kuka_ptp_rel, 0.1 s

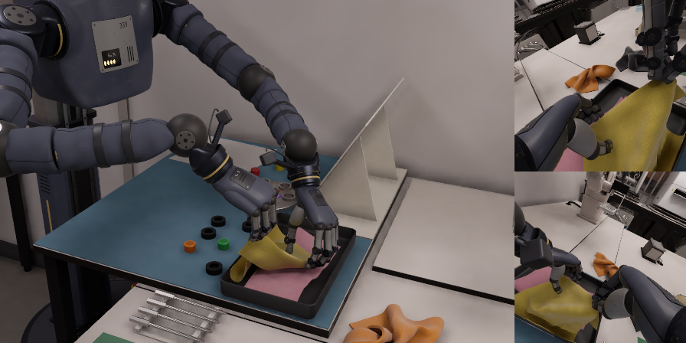R joints 59 42 -61 89 59 -55 36, 641 -167 145, -2 27 -96, 98 19 4, 0, tips 15 38 125, 21 48 125, 3 47 125, -13 47 122, -27 49 109. L joints 62 3 -71 49 56 -46 35, 673 -70 43, -14 -29 -95, -96 26 6, 44, tips 15 -17 125, 21 -76 126, 4 -76 125, -13 -76 122, -28 -78 110. Torso joints 685. Base. Camera 1140 -940 670, -50 76 -41, 83 56 2

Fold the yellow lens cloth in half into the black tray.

R: PTP_REL {A1 0.34, A2 0.06, A3 0.27, A4 0.22, A5 0.24, A6 -0.57, A7 0.00}
R: GRIP(0.5)
L: PTP_REL {A1 0.20, A2 0.23, A3 0.41, A4 0.77, A5 -0.29, A6 -0.76, A7 0.31}
SET_torso({t1 -5.1})
